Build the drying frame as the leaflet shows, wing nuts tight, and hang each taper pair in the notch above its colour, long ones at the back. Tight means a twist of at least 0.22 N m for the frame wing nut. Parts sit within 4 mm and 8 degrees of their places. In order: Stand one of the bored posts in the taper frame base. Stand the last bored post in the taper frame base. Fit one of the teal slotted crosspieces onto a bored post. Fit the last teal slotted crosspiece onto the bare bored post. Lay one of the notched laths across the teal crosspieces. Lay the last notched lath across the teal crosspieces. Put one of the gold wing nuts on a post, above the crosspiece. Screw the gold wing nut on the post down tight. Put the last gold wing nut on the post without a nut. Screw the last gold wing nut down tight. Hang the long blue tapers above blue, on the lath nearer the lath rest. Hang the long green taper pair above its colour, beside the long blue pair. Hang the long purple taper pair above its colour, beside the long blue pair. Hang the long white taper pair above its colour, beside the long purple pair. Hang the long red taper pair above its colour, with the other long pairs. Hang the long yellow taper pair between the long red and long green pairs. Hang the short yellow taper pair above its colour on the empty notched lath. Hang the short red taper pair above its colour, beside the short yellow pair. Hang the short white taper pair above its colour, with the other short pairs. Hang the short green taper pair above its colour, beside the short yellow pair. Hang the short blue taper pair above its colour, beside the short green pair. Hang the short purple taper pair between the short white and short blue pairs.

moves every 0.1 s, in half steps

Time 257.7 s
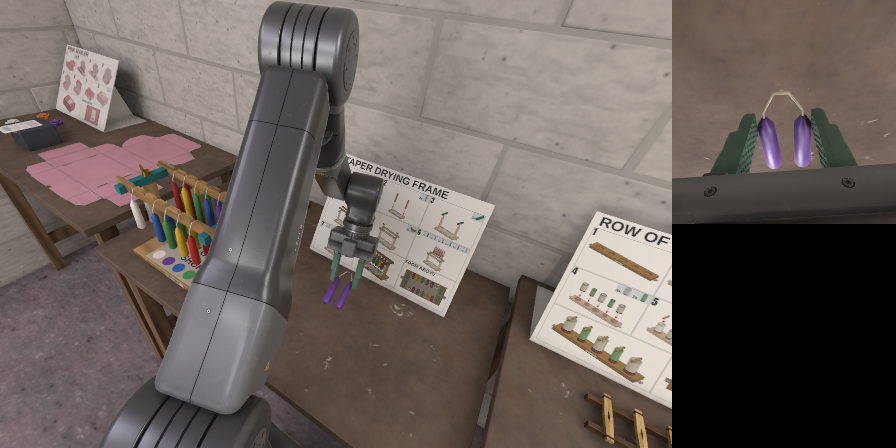C537 R514644381487594468593500463047e492518353

R472396506512490496500
R453398509512484498500
R441400509512480498500
R435402510512478498500
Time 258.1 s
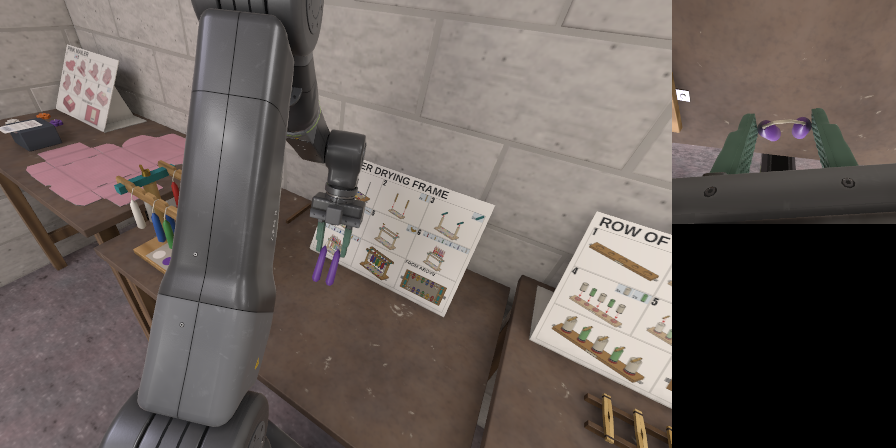C537 R503622384494597476597500476047e482503337

R435402510512478501500
R436402512512478501500
R436402512512478501500
R435402510512478498500
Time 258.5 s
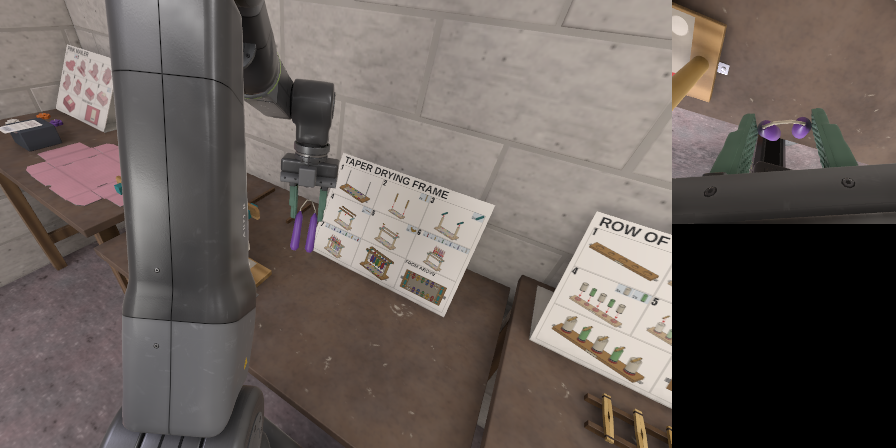C537 R488600387498599485600501493047e473493322

R435402510512478498500
R435404510512478501500
R433412511512476501500
R423432514516472500500
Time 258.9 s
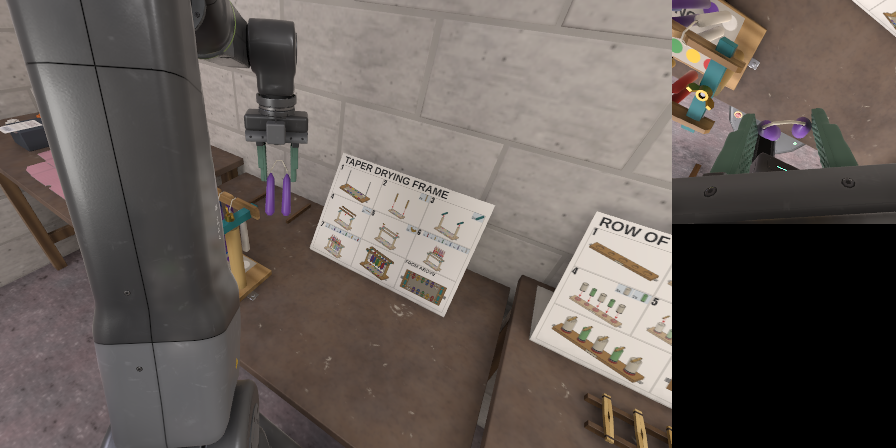C537 R473580390501600494599500512047e468488308

R409454517518466504500
R394476518519464506500
R385492519520464507500
R381500519519462510500
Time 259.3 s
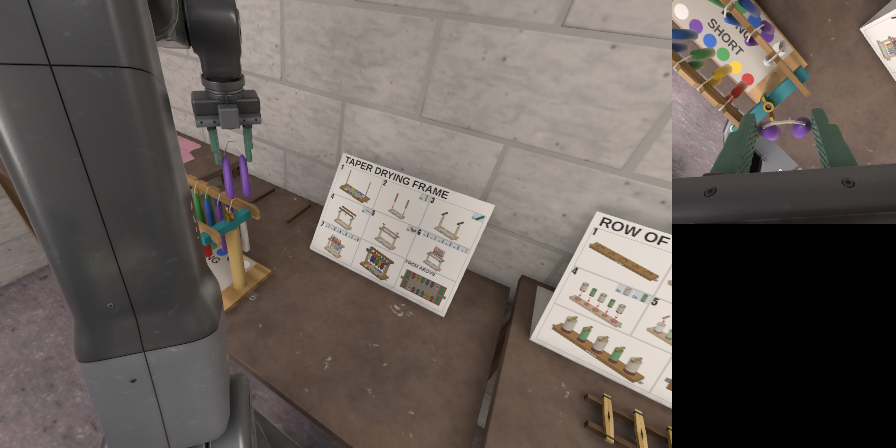C537 R452576394498600507594500535047e463486303

R379502520520460512500
R380506522518460513500
R381510519519460515500
R379514520518462517500
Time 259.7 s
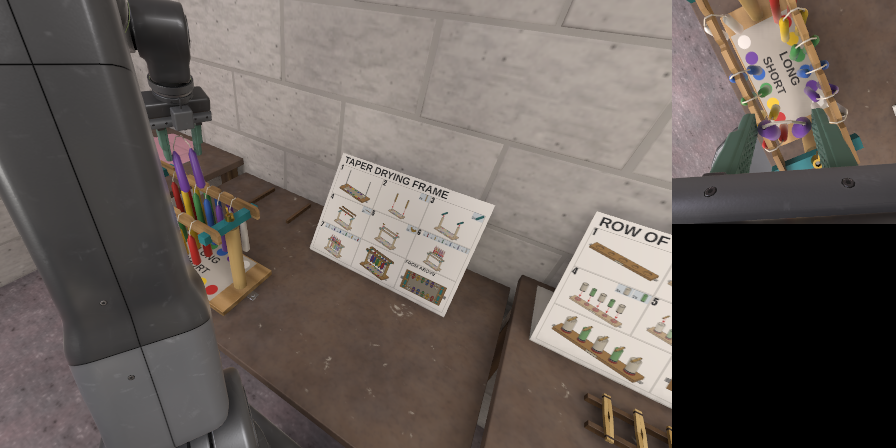C537 R425577398485597519579500562047e457487304

R381516516516462517500
R392520515513464516500
R409520513512470514500
R435516510508478511500
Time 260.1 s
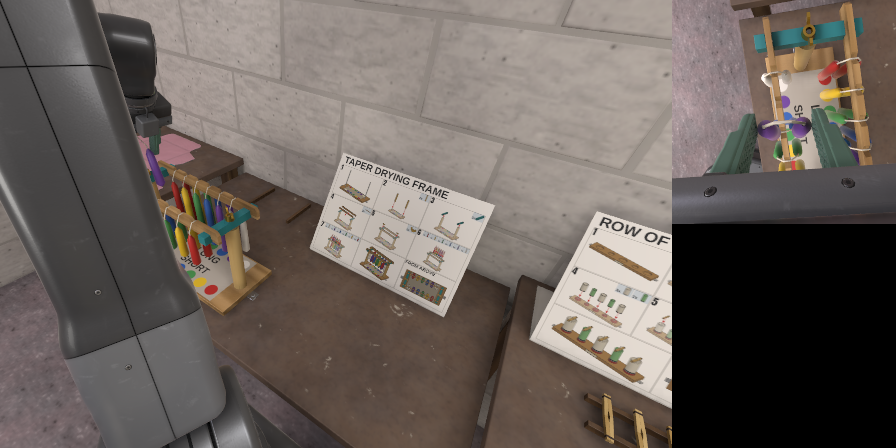C537 R399581402468592522558500582047e450490309

R458512507507486508500
R481506503503492505500
R496502500501498502500
hold
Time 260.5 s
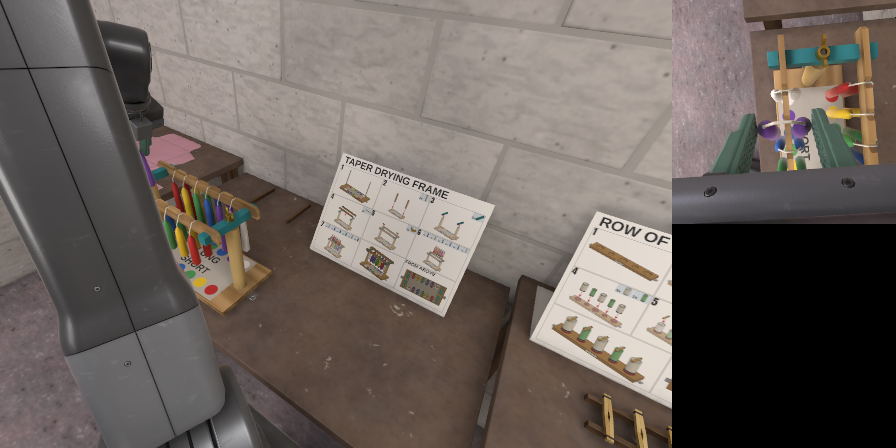C537 R395583403464591523554500584047e448491311

hold
hold
R504498498
hold
R504498498
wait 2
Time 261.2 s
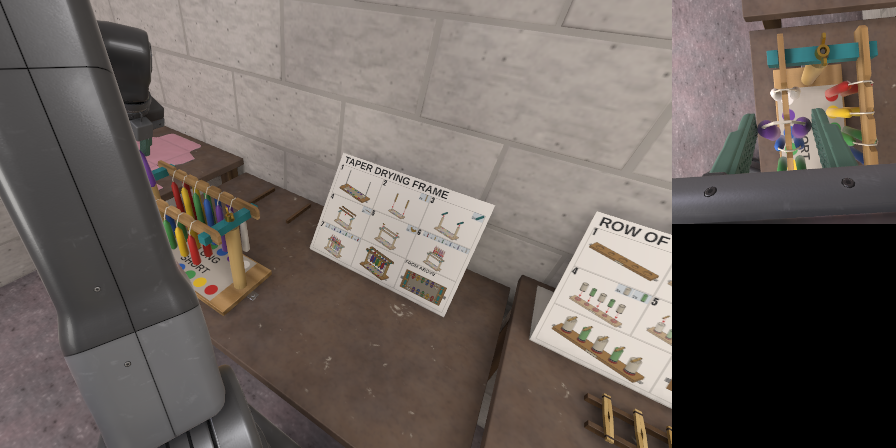C537 R395583403465591523554500584047e448491311

R502496499508500511507
R500498500515500519500
R502508499513500516500
R501526497507500508500
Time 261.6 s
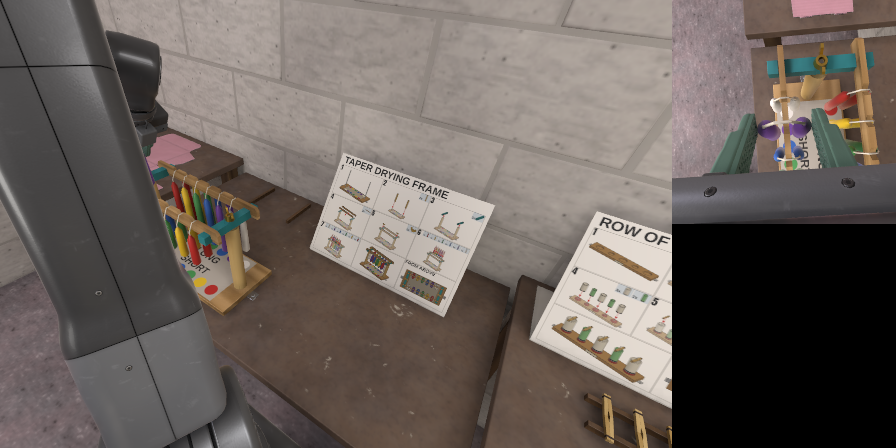C537 R395583403456585529554499584047e451490309

R501552497
R502574499
R502586499
R504588498
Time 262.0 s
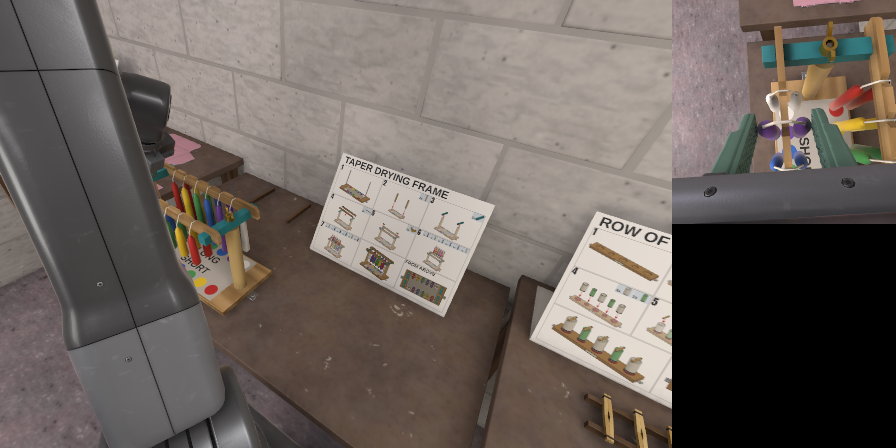C537 R395599403455584530554499584046e447493315

R504576498
R502560499
R501542497
R501524497501500502510
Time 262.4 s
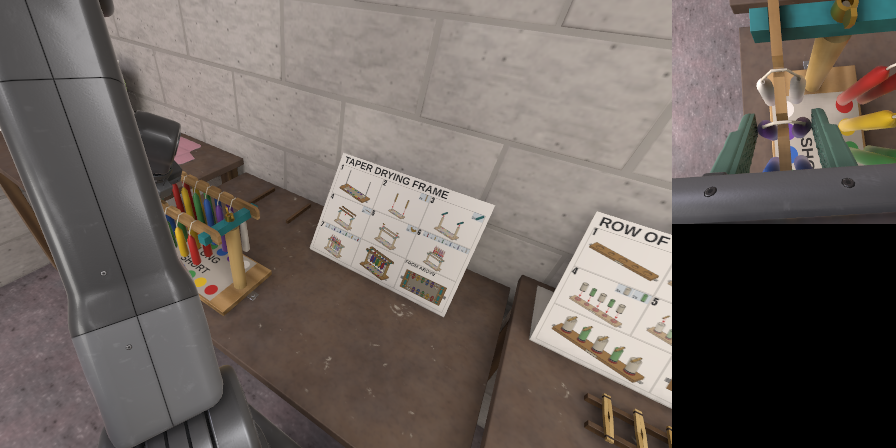C537 R395612403455584530554499584046e443498322

R503510496
hold
R502498499
hold
